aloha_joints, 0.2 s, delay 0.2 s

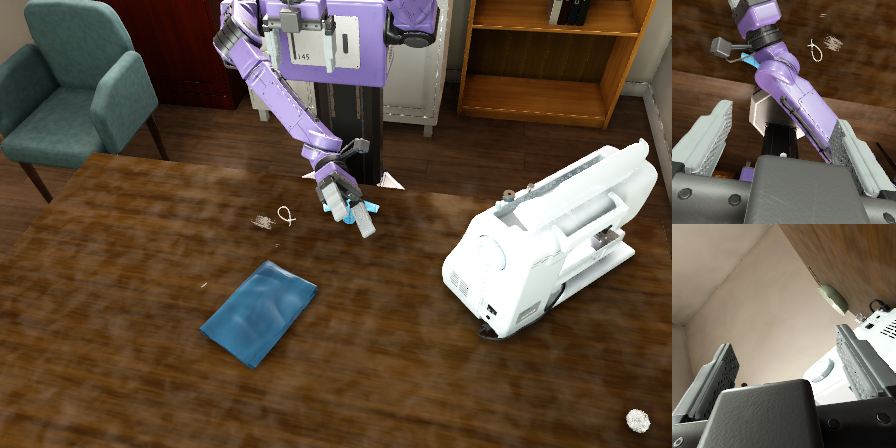R joints 109 -16 47 57 3 33 66, 702 209 179, 84 53 -15, -40 40 -83, 94. L joints 142 -7 29 29 47 -148 83, 544 88 426, 0 0 -100, 0 -100 0, 94. Torso joints 585. Camera 1359 384 923, -64 -21 -74, -24 97 -7
[2.475, -0.130, 0.506, 0.514, 0.824, -2.589, 1.444, 1.00, 1.895, -0.286, 0.815, 0.998, 0.053, 0.567, 1.160, 1.00, 0.585]

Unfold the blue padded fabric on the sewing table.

[2.477, -0.129, 0.506, 0.517, 0.821, -2.585, 1.441, 1.00, 1.966, -0.329, 0.626, 0.888, -0.050, -0.177, 1.267, 1.00, 0.585]
